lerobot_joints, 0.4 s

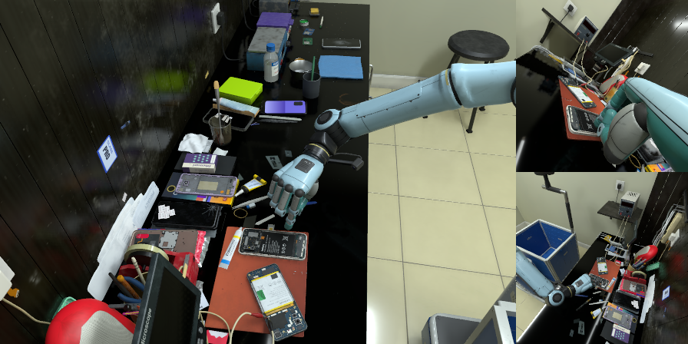R joints -79 19 44 61 80 67 -121, 168 765 42, -48 24 -85, -78 34 53, 0, tips 25 52 95, 21 56 148, 7 52 89, -12 48 79, -27 46 71. Camera -438 687 801, 70 17 -69, 20 -98 -4
{"j1.pos": -79.3, "j2.pos": 19.1, "j3.pos": 44.2, "j4.pos": 61.2, "j5.pos": 79.8, "j6.pos": 67.0, "j7.pos": -121.4, "grip.pos": 0, "thumb_x.pos": 24.7, "thumb_y.pos": 52.4, "thumb_z.pos": 95.5, "index_x.pos": 20.9, "index_y.pos": 56.1, "index_z.pos": 148.0, "middle_x.pos": 7.4, "middle_y.pos": 51.7, "middle_z.pos": 88.6, "ring_x.pos": -11.7, "ring_y.pos": 48.0, "ring_z.pos": 78.8, "little_x.pos": -26.6, "little_y.pos": 45.7, "little_z.pos": 70.9}

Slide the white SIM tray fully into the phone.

{"j1.pos": -78.1, "j2.pos": 31.4, "j3.pos": 38.0, "j4.pos": 48.1, "j5.pos": 69.8, "j6.pos": 79.7, "j7.pos": -128.6, "grip.pos": 0, "thumb_x.pos": 25.1, "thumb_y.pos": 52.9, "thumb_z.pos": 95.9, "index_x.pos": 20.1, "index_y.pos": 57.1, "index_z.pos": 147.9, "middle_x.pos": 7.4, "middle_y.pos": 51.7, "middle_z.pos": 88.5, "ring_x.pos": -11.8, "ring_y.pos": 48.0, "ring_z.pos": 78.5, "little_x.pos": -26.5, "little_y.pos": 45.7, "little_z.pos": 70.8}
